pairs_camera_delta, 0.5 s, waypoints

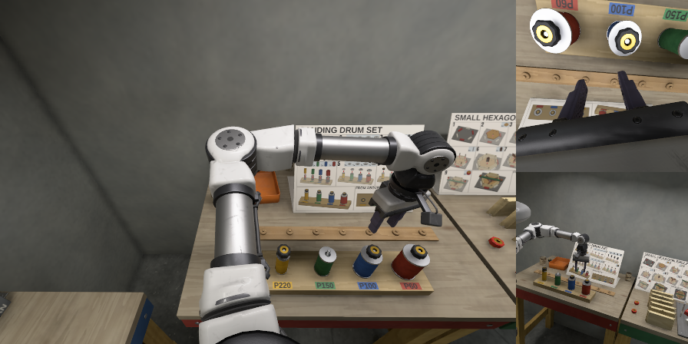R 314 132 566, 0 75 66, -95 20 -23, 47. Base. Head 0 41. Camera 633, 0 -75 -66

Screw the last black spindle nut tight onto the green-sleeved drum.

position x=-166 y=-62 z=+99 rotation rx=-0.4 ry=-26.2 rz=-23.1 | base forward=+0 left=+0 turn_left=+0.0 | head pan=-0.1 tilt=+0.0
